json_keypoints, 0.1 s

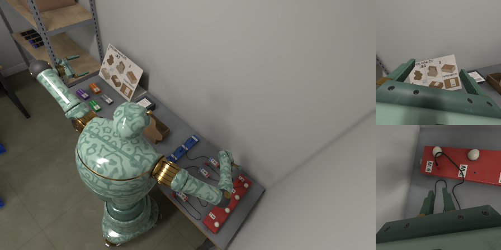R 441 -535 105, 17 -43 -89, -98 -19 -9, 21. L 391 631 404, 95 -29 -7, -30 -86 -41, 110. Base. Camera -329 -389 1394, 58 18 -80, 49 -85 17
{"right": {"points": [421.1, -483.7, 211.5, 461.4, -531.3, 107.0, 421.2, -539.2, 103.2]}, "left": {"points": [277.0, 666.6, 412.0, 372.3, 575.3, 377.1, 410.7, 687.7, 430.1]}, "base": [0.0, 0.0, 0.000]}

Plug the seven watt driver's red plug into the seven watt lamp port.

{"right": {"points": [426.0, -478.0, 228.4, 463.6, -508.6, 116.7, 423.0, -514.4, 112.2]}, "left": {"points": [276.9, 666.4, 412.1, 372.2, 575.1, 377.2, 410.6, 687.4, 430.2]}, "base": [0.1, 0.0, 0.000]}
